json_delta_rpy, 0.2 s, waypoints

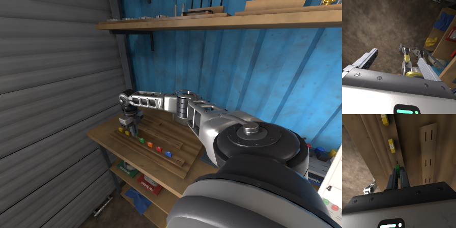R 528 -415 62, 0 0 -100, -1 -100 0, 8. L 340 301 354, 0 0 -100, 0 -100 0, 110. Base. Head -58 32. Camera 88 -76 507, 45 -72 -53, -85 -53 0

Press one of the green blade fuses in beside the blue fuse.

{"right": {"position": {"x": -26.3, "y": -16.4, "z": 25.0}, "rotation": {"roll": 0.1, "pitch": 0.1, "yaw": 0.0}, "grip": 0.00}, "left": {"position": {"x": -0.3, "y": -0.1, "z": 0.2}}, "base": {"forward": -0.2, "left": 0.0, "turn_left": 0.0}, "head": {"pan": 0.1, "tilt": 0.0}}
